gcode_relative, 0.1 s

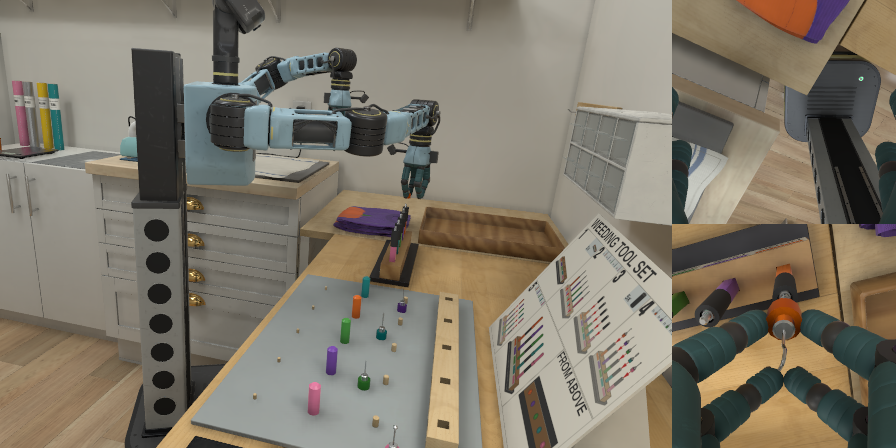R 566 -37 173, 0 0 -100, 64 77 0, 14, tips 18 -15 131, 19 16 131, -19 7 128, -19 -8 128. L 393 225 299, 0 0 -100, 0 -100 0, 112, tips 19 66 131, 19 -66 131, -19 -66 131, -19 66 131. Base. Camera 66 -1250 466, 22 93 -29, 98 -21 6

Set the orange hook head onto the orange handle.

T1 G91 G1 X-0.6 Y0.2 Z-2.7 A0.0 B0.0 C0.0 S0.0
